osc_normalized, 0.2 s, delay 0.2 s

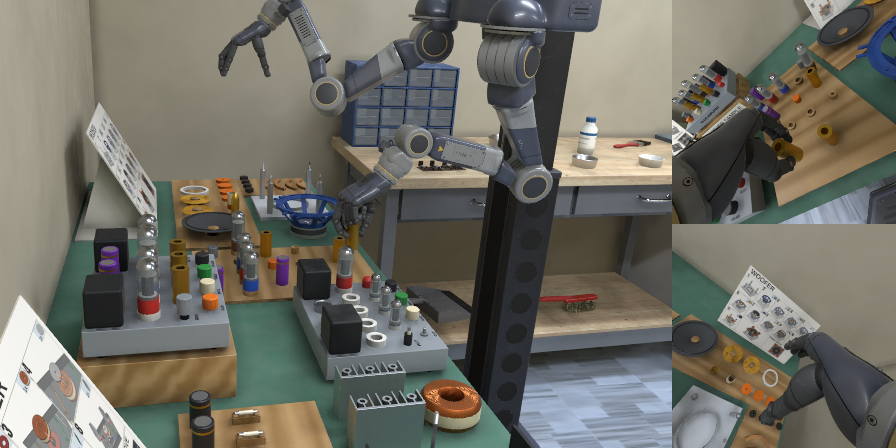R 540 -377 375, 0 0 -100, 100 0 0, 96, tips 15 -12 123, 21 106 124, 4 106 125, -13 107 122, -28 104 102. L 363 140 99, 0 0 -100, -100 0 0, 20, tips 15 -30 124, 24 -64 125, 6 -66 125, -10 -41 61, -21 -40 55. Base. Camera 774 1481 595, -25 -91 -33, -97 25 6

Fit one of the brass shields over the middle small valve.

[0.000, 0.000, 0.000, 0.000, 0.000, 0.000, -1.00, 0.000, 0.000, 0.000, 0.000, 0.000, 0.000, 0.000, 0.000, 0.000, 0.000, 0.000, 0.000, 0.000, 0.000, 0.000, 0.020, 0.255, 0.096, 0.000, 0.000, 0.000, 0.91, 0.000, -0.013, -0.006, 0.000, 0.006, -0.006, -0.006, 0.007, -0.006, -0.006, -0.006, -0.010, -0.001, -0.003, -0.008, 0.000, 0.000, 0.000]
